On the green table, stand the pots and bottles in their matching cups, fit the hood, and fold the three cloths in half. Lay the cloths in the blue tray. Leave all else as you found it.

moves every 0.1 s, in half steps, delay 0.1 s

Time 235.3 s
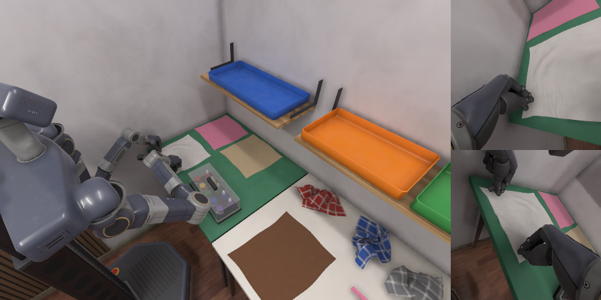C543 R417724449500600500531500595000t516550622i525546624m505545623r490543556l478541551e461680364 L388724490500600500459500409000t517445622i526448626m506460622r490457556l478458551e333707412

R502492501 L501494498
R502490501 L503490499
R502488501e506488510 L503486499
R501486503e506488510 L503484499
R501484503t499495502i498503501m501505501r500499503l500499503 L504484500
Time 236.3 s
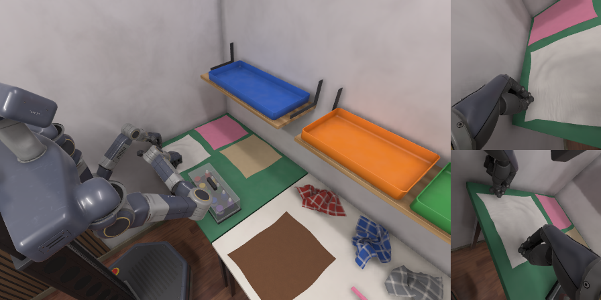C543 R418719451500600500531500595000t516550622i524551626m506547624r490541560l479541554e463677366 L390719490500600500459500409000t516448622i526447626m505458620r490459561l479460555e333706417

Rt498495500m499503502r500499503l501499503
Rt498496500 Li500502499m499492504
R501498498l500500501 Lt498508501
Rt498496500i501500500 Lt498507501r500500499l501500499
Rt497496500i501501500 Lr500500498l501500498
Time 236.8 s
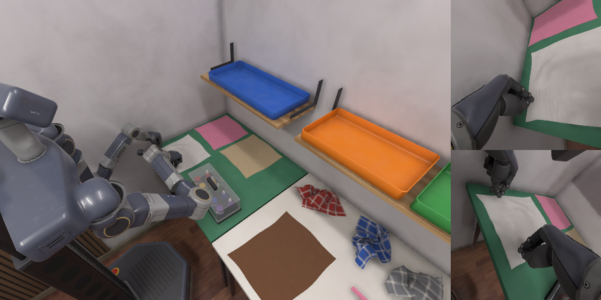C543 R418718451500600500531500595000t515548621i525550626m505546623r490541561l479540555e463677367 L390718490500600500459500409000t516448621i526448626m505458620r490459564l478460558e334706417

Rm499504502 Lm499492505r500500497l500500498
Rt497495501i501505501 Lr500499498
Rt496483504i503516503m499510504r500500502l501499501 Ll500500499
Rt496467506i502535503m500532508r499498525l503495513
Rt495455503i498543499m499544506r496523555l501504538 Lm498492505r500500499
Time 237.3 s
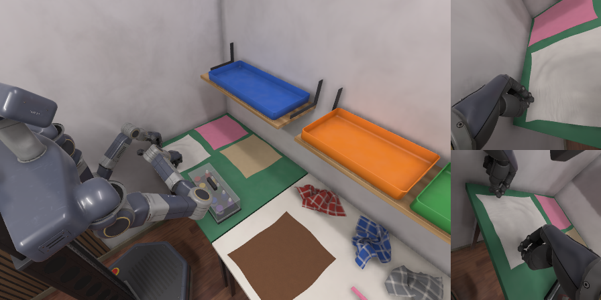C543 R419718451500600500531500595000t515544621i527557627m504549625r490541561l478540555e463677367 L390718490500600500459500409000t516449620i526449626m505458619r490459561l478460556e334706417

Rt501457498i495537495m499547499r497554556l496536550 Li501500500
Ri495521495m499530496r498561531l491567531 Lt497507501
Rt503487498i497509497m500514496l494554508
Rt501495499i498503499m500505497r501515498
Rr500509498l500508497
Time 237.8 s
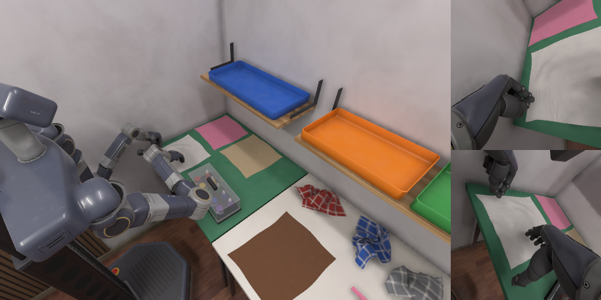C543 R419718451500600500531500595096t514490623i523605624m503605627r487598623l473595607e463677367 L390718490500600500459500409000t515451620i527449626m504454622r490459561l479460555e334706417

Ri499500500m501501499
Rt501499500l499504498
hold
Rt501504502i499497501m500498500r500497500l499498501
Rt500512502i499490502m500490500r500489500l500491505 Li499500501
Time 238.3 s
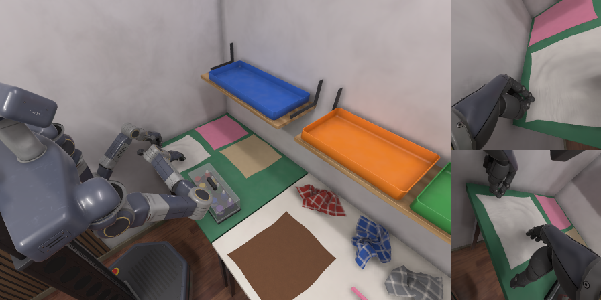C543 R419718451500600500531500595096t515487622i522606624m504607625r487606621l472603603e463677367 L390718490500600500459500409000t515451620i527449626m503453623r490459561l479460555e334706417

R500500500500498500500t500510502m500488500r500487500l500492504
R499500502t500506500m500489500r500494500l501494503 Li499501500
R500500504500496500500t500503500i500496500m500495500r500496500l500498501
R499500506500494500500t500503500m500497500
R501498507500494500500t500503500i500497500
